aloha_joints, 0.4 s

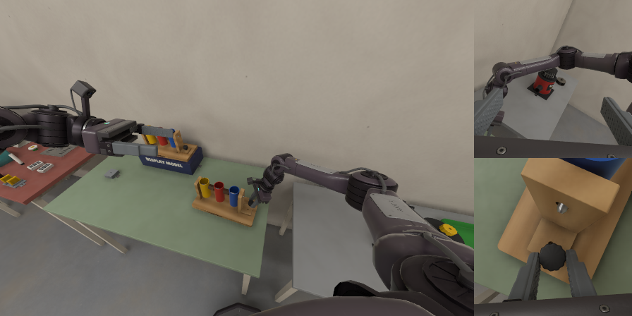R joints 57 43 -80 66 -59 6 -158, 538 -225 88, 4 40 -92, 100 -10 0, 28. L joints 71 52 -48 98 -60 55 -103, 470 59 579, -23 -95 -19, -94 17 30, 110. Torso joints 880. Base. Camera 137 -24 797, 71 -21 -68, -28 -96 0
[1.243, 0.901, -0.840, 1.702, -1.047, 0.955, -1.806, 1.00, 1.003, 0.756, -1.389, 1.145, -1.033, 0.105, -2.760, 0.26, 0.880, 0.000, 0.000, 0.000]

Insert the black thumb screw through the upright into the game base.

[1.243, 0.901, -0.840, 1.702, -1.047, 0.955, -1.806, 1.00, 1.002, 0.738, -1.391, 1.151, -1.031, 0.083, -2.741, 0.19, 0.880, 0.000, 0.000, 0.000]
